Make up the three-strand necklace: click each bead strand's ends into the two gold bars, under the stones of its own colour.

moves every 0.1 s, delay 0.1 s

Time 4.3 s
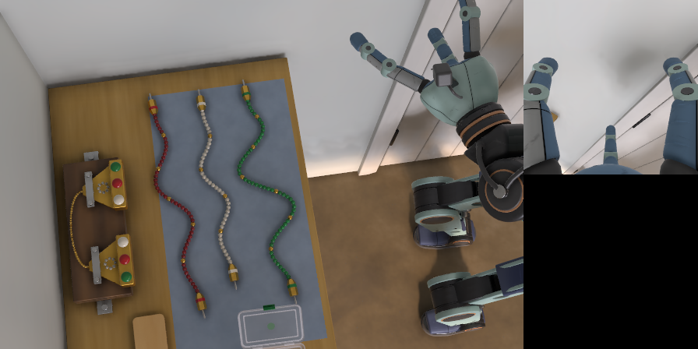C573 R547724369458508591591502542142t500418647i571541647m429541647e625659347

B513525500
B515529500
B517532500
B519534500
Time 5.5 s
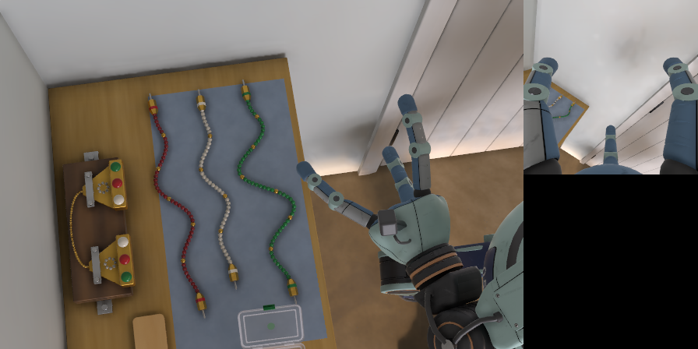C573 R529724324459507591591501541142t500418647i571541647m429541647e607659301

B510518500
B507513500
B504508500
hold
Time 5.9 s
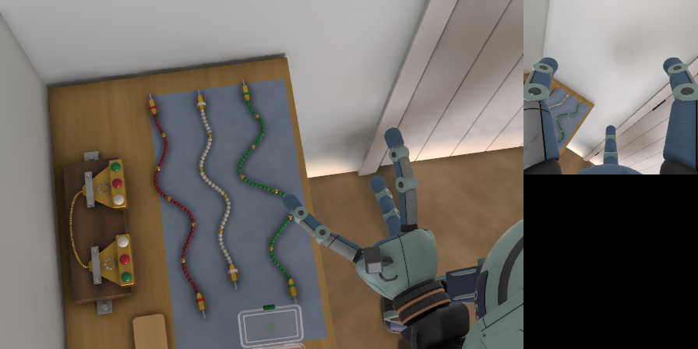C573 R526724317459507591591501541142t500418647i571541647m429541647e604659295

hold
hold
hold
hold
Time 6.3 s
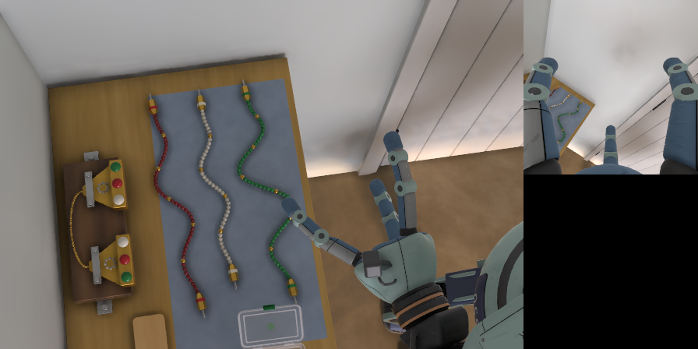C573 R526724316459507591591501541142t500418647i571541647m429541647e604659295

R497502499498503502500t500507500i494497500m506497500
R493503499495506505500t500512500i490494500m510494500
R489505499493509508500t500511500i490494500m510494500
R488506499492511509500t500509499i491495499m509495499
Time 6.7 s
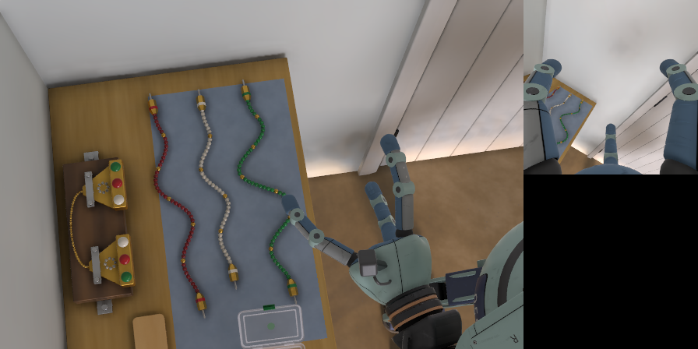C573 R524725316464510593593508536129t500427647i563536647m437536647e599659292

R488506498492511510500t500506500i491495500m509495500
R489506498492511510500t500505500i490495500m510495500
R489506499492511510500t500505500i490494500m510494500
R489506500492511511500t500507500i490494500m510494500
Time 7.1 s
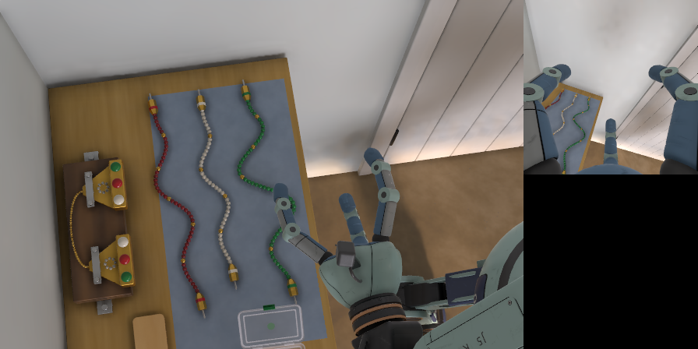C573 R519728316478517596595526517107t500436647i552530647m448530647e591661287

R489506499493511511500t500508500i490494500m510494500
R490507499493512511500t500508500i490494500m510494500
R490507500493512511500t500508500i490494500m510494500
R490506500494511511500t500508500i490494500m510494500
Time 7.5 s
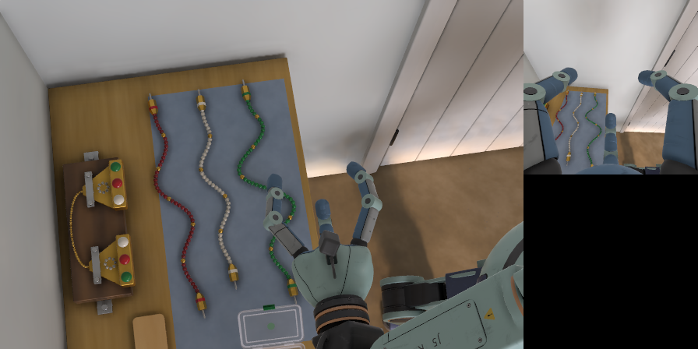C573 R515731315492526596590543496082t500445647i540523647m460523647e583663284

R490506500494511511500t500509500i489494500m511494500
R490507500494512511500t500511500i489494500m511494500
R491507500494512511500t500512500i489494500m511494500
R491507500494512511500t500512500i489494500m511494500
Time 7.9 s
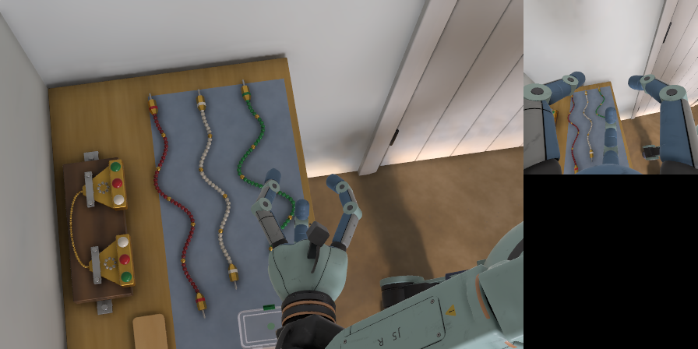C573 R511734316504534594580556476055t500457647i527516647m473516647e577665282

R491507501495512511500t500512500i495497500m505497500
R491507501495512511500t500513500i496497500m504497500
R491507500495512511500t500512500
R491507500496512511500t500509496i486491493m514492493
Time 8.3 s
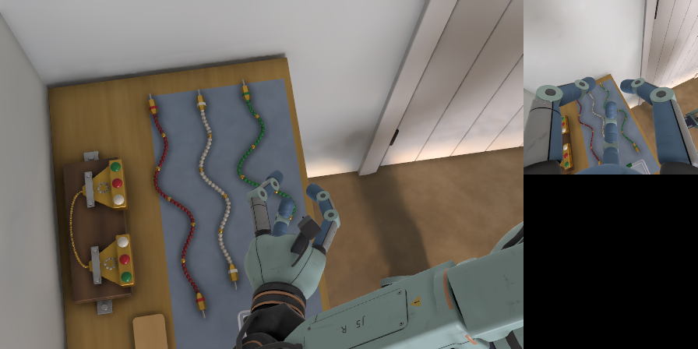C573 R508737316513542590565564460035t500471647i520512647m480512647e572667282

R491507501496513511500t500504500i499499500m501499500
R491507501495513511500i502501501m498501501
R492507501496513510500
R492507501496513510500
